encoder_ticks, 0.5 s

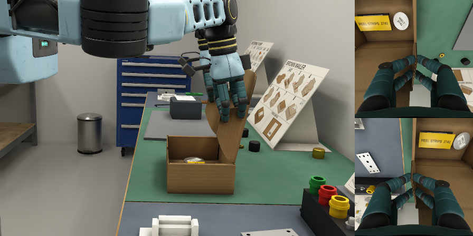R joints 83 33 -79 93 -106 90 146, 544 -114 187, 22 1 -98, -4 100 0, 0, tips 19 -9 128, 19 4 128, -19 8 129, -19 -4 128. L joints 76 30 -70 93 -112 95 144, 545 106 187, 22 -2 -98, 5 100 -1, 0, tips 19 9 128, 19 -3 127, -19 -7 129, -19 5 128. Torso joints 766. Base. Camera 383 -914 357, 5 97 -22, 100 -4 4
2992,2423,1148,3108,841,3073,3711,0,19,-9,128,19,4,128,-19,8,129,-19,-4,128,2912,2392,1250,3102,769,3130,3692,0,19,9,128,19,-3,127,-19,-7,129,-19,5,128,766,0,0,2048

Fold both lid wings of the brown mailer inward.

2997,2415,1141,3107,835,3081,3754,0,19,-10,128,19,5,128,-19,10,129,-19,-5,128,2913,2385,1249,3097,762,3140,3723,0,19,10,128,19,-4,127,-19,-8,129,-19,6,128,766,0,0,2048
